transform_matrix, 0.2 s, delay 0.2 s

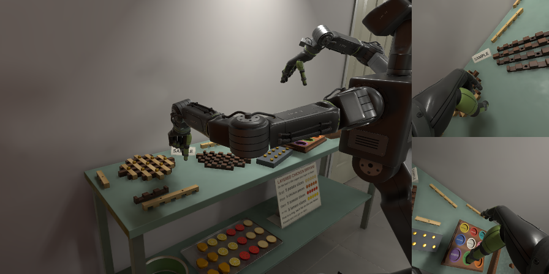R 463 -102 328, 1 0 -100, 100 0 1, 96, tips 15 -12 123, 21 106 124, 4 106 125, -13 107 122, -28 104 102. L 509 462 93, 0 -1 -100, -93 38 0, 17, tips 15 -24 124, 15 -69 125, 7 -43 74, -10 -40 66, -21 -39 59. Base. Camera -297 968 484, 76 -57 -32, -60 -80 0
right matrix: 0.000 1.000 0.006 0.463 1.000 0.000 -0.003 -0.102 -0.003 0.006 -1.000 0.328; gripper: 0.096; thumb: 0.015 -0.012 0.123; index: 0.021 0.106 0.124; middle: 0.004 0.106 0.125; ring: -0.013 0.107 0.122; little: -0.028 0.104 0.102
left matrix: -0.375 -0.927 0.000 0.509 -0.927 0.375 -0.010 0.462 0.009 -0.004 -1.000 0.093; gripper: 0.017; thumb: 0.015 -0.024 0.124; index: 0.015 -0.069 0.125; middle: 0.007 -0.043 0.074; ring: -0.010 -0.040 0.066; little: -0.021 -0.039 0.059
base: 0.000 0.000 0.000

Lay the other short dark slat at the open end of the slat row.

right matrix: 0.000 1.000 0.006 0.463 1.000 0.000 -0.002 -0.103 -0.002 0.006 -1.000 0.328
left matrix: -0.181 -0.983 0.006 0.480 -0.983 0.181 -0.005 0.555 0.003 -0.007 -1.000 0.090; thumb: 0.016 -0.024 0.124; little: -0.022 -0.039 0.059
